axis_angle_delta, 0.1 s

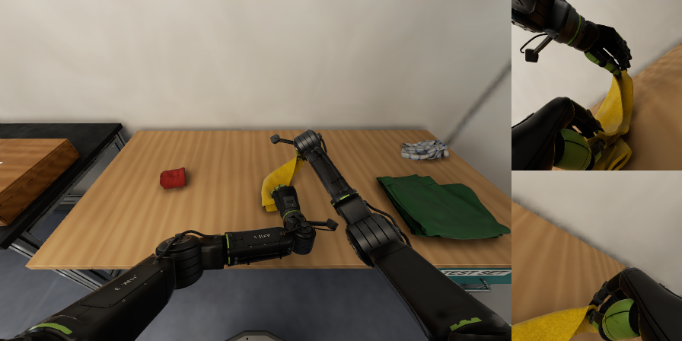R 718 -183 903, 20 -6 -98, 93 -31 21, 0, tips 17 45 122, 20 58 125, 2 48 127, -13 47 122, -27 49 109. L 557 -107 844, 61 9 -79, -78 -10 -62, 1, tips 17 -45 121, 21 -61 125, 4 -60 125, -12 -55 122, -28 -56 109. Base. Head 0 43. Camera 107 -2 1404, 73 0 -68, 0 -100 0

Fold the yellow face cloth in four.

right position: -0.2 0.0 0.8; rotation: -0.24 -0.67 0.70 1.9; thumb: 0.2 2.3 -1.2; index: 0.0 -1.5 -0.6; middle: 0.3 -1.0 -0.6; ring: 0.0 0.1 0.0; little: 0.0 0.0 0.0
left position: 0.0 0.9 0.9; rotation: 0.02 0.11 -0.99 4.7; gripper: 0.0; thumb: 0.1 -2.0 -1.0; index: -0.1 1.8 -0.7; middle: 0.1 0.9 -0.4; ring: 0.0 0.0 0.0; little: 0.0 -0.1 0.0
base: 0.0 0.0 0.0
